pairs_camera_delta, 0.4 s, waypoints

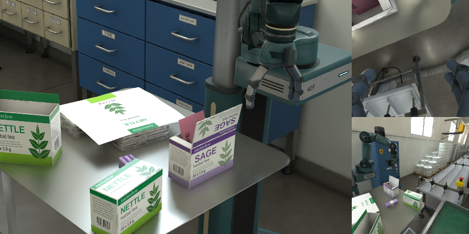R 195 -37 1181, -3 91 42, 90 -15 40, 90, tips 0 -53 123, 10 51 124, -10 51 124. Camera 666, 3 -90 -43

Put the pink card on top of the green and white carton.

position x=-24 y=-6 z=+9 rotation rx=-2.1 ry=+31.2 rz=+16.1 grip=-25 thumb thumb_x=+0 thumb_y=+10 thumb_z=-1 index index_x=+0 index_y=-18 index_z=-1 middle middle_x=+0 middle_y=-18 middle_z=-1
